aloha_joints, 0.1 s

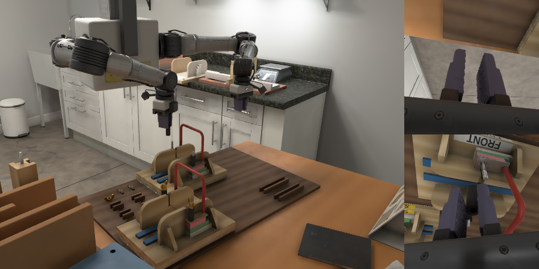R joints 98 11 -111 121 -93 68 -99, 336 25 229, -2 2 -100, -48 88 2, 16. L joints 95 79 -106 127 84 -81 -126, 378 375 251, 0 1 -100, 9 -100 -1, 18. Torso joints 531. Base. Camera 1475 -659 698, -74 56 -36, 60 80 3
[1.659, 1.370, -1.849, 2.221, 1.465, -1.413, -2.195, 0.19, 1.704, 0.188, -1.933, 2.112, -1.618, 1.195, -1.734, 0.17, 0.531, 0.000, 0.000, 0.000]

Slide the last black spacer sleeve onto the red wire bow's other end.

[1.658, 1.370, -1.849, 2.221, 1.464, -1.410, -2.194, 0.19, 1.671, 0.130, -1.951, 2.067, -1.645, 1.183, -1.808, 0.12, 0.531, 0.000, 0.000, 0.000]
